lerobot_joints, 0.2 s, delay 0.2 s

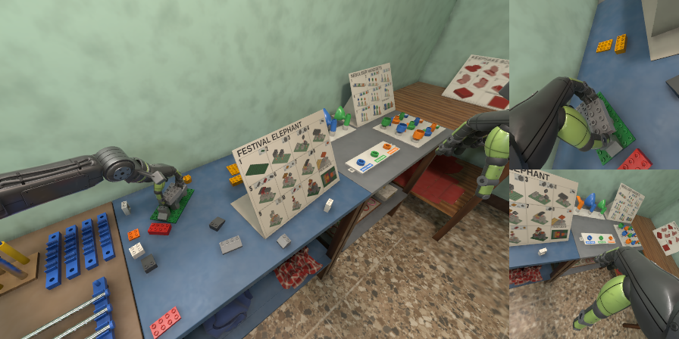R joints 92 67 -56 114 -101 96 -138, 451 -308 356, -1 0 -100, 100 1 -1, 96, tips 15 -12 123, 21 106 124, 4 106 125, -13 107 122, -28 104 102. L joints 86 72 -100 99 71 -42 25, 521 360 102, 1 0 -100, -98 20 -1, 59, tips 15 -9 125, 24 -83 126, 6 -83 125, -10 -41 57, -22 -41 51. Torso joints 398. Base. Camera 106 14 597, 75 13 -65, 17 -99 0
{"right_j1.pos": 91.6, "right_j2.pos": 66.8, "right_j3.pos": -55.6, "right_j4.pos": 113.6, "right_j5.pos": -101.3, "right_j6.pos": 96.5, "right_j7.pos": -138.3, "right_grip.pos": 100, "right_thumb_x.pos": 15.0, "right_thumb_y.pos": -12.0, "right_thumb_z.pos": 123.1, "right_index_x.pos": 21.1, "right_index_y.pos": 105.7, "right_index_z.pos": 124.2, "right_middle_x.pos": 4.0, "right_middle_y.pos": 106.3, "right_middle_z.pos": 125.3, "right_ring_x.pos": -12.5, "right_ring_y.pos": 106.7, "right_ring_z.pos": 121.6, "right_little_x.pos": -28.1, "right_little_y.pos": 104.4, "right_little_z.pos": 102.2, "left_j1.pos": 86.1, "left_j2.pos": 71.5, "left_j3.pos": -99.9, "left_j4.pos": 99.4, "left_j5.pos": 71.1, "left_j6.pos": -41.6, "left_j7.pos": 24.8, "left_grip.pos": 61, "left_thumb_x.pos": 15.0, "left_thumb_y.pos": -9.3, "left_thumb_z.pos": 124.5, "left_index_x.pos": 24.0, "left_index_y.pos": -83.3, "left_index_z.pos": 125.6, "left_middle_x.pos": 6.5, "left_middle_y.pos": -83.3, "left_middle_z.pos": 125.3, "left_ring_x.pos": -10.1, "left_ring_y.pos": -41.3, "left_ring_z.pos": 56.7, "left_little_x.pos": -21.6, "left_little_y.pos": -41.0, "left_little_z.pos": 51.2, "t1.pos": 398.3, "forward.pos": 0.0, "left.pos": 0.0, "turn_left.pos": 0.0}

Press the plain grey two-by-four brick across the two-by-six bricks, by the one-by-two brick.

{"right_j1.pos": 91.5, "right_j2.pos": 66.8, "right_j3.pos": -55.6, "right_j4.pos": 113.6, "right_j5.pos": -101.4, "right_j6.pos": 96.4, "right_j7.pos": -138.3, "right_grip.pos": 100, "right_thumb_x.pos": 14.9, "right_thumb_y.pos": -12.0, "right_thumb_z.pos": 123.1, "right_index_x.pos": 21.1, "right_index_y.pos": 105.6, "right_index_z.pos": 124.3, "right_middle_x.pos": 3.9, "right_middle_y.pos": 106.3, "right_middle_z.pos": 125.3, "right_ring_x.pos": -12.6, "right_ring_y.pos": 106.7, "right_ring_z.pos": 121.6, "right_little_x.pos": -28.2, "right_little_y.pos": 104.3, "right_little_z.pos": 102.2, "left_j1.pos": 86.7, "left_j2.pos": 72.6, "left_j3.pos": -103.2, "left_j4.pos": 98.1, "left_j5.pos": 63.9, "left_j6.pos": -41.7, "left_j7.pos": 37.7, "left_grip.pos": 45, "left_thumb_x.pos": 15.2, "left_thumb_y.pos": -22.4, "left_thumb_z.pos": 123.5, "left_index_x.pos": 23.7, "left_index_y.pos": -77.1, "left_index_z.pos": 125.3, "left_middle_x.pos": 6.2, "left_middle_y.pos": -76.2, "left_middle_z.pos": 124.3, "left_ring_x.pos": -10.1, "left_ring_y.pos": -43.3, "left_ring_z.pos": 55.7, "left_little_x.pos": -21.6, "left_little_y.pos": -42.0, "left_little_z.pos": 51.2, "t1.pos": 398.6, "forward.pos": -0.1, "left.pos": 0.0, "turn_left.pos": 0.0}
